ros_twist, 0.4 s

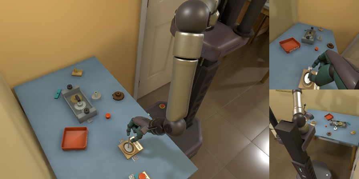R 547 170 111, 41 -7 -91, -15 -99 1, 9, tips 15 30 124, 15 64 126, 7 43 71, -10 41 64, -22 40 58. Base. Camera 834 506 899, -43 -51 -74, -80 59 6

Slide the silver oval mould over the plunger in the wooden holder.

twist: {linear: {x: -0.039, y: -0.104, z: 0.048}, angular: {x: 0.00, y: 0.00, z: -0.05}}
gripper: {position: 0.018}
thumb: {thumb_x: 0.000, thumb_y: -0.008, thumb_z: 0.000}
index: {index_x: -0.001, index_y: 0.008, index_z: 0.000}
middle: {middle_x: 0.000, middle_y: 0.000, middle_z: 0.005}
ring: {ring_x: 0.000, ring_y: -0.003, ring_z: 0.002}
little: {little_x: 0.001, little_y: 0.000, little_z: 0.003}
cmd_vel: {linear: {x: 0.000, y: 0.000}, angular: {z: 0.000}}
